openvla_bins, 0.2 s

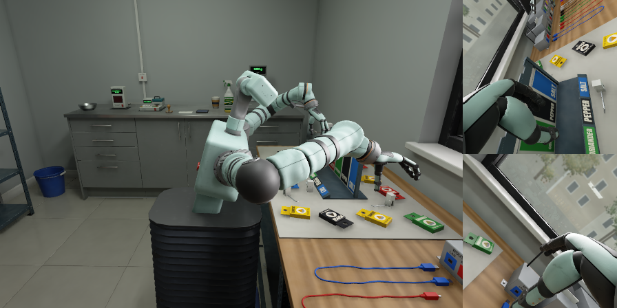R 445 76 742, 39 87 30, 92 -36 -14, 81, tips 13 -10 103, 18 89 104, 3 90 105. L 381 -89 1216, 1 94 34, -61 -26 75, 39, tips 13 -13 105, 18 -65 106, 3 -65 105. Base. Camera 538, 0 -94 -33

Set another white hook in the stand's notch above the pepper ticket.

128 130 125 128 128 128 255 128 128 128 128 128 128 128 128 128 120 150 113 128 154 138 124 128 128 128 128 128 128 128 128 128 128 128 128
